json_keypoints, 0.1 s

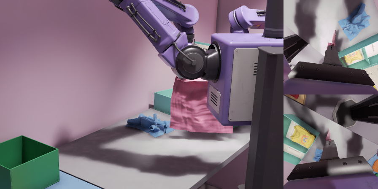R 315 2 267, 0 0 -100, -99 13 0, 3. L 341 198 268, -1 0 -100, 99 -14 -1, 1. Base. Camera -1078 536 625, 95 -13 -29, -13 -99 2
{"right": {"points": [315.4, 1.8, 387.1, 326.4, 0.6, 267.1, 303.9, 3.6, 267.1]}, "left": {"points": [341.3, 197.0, 388.0, 351.1, 196.1, 267.9, 329.9, 199.0, 268.0]}, "base": [0.0, 0.0, 0.000]}

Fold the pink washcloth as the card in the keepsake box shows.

{"right": {"points": [314.7, 3.1, 387.0, 326.7, 1.7, 267.0, 302.8, 4.8, 267.0]}, "left": {"points": [340.9, 197.8, 388.0, 350.1, 196.9, 267.9, 330.3, 199.6, 268.0]}, "base": [0.0, 0.0, 0.078]}
